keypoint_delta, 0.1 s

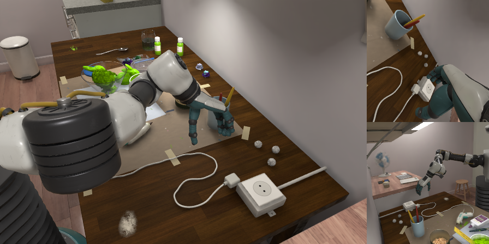R 76 486 521, 12 93 -34, 85 8 52, 76, tips 15 1 124, 21 92 125, 4 93 125, -12 93 122, -28 94 107. Camera 662, 1 65 76, 100 -1 0

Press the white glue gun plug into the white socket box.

R531544491508502502506494489t500500501i500499500r500500500l500500500
